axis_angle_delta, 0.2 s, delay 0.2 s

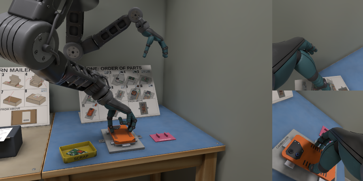R 162 -17 46, 1 0 -100, 100 -1 1, 57, tips 16 13 124, 25 85 126, 6 85 126, -10 40 66. L 402 220 328, 0 0 -100, -100 0 0, 96, tips 15 12 123, 21 -106 124, 4 -106 125, -13 -107 122. Base. Camera -24 -805 368, 30 93 -20, 95 -30 1

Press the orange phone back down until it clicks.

right position: 0.0 0.0 0.3; rotation: -0.13 0.99 0.08 0.6; gripper: 5.6; thumb: -0.1 -0.1 0.0; index: -0.1 -0.3 -0.1; middle: 0.0 -0.2 -0.1; ring: 0.0 0.0 0.0
left position: 0.0 0.0 0.0
base: 0.0 0.0 0.0
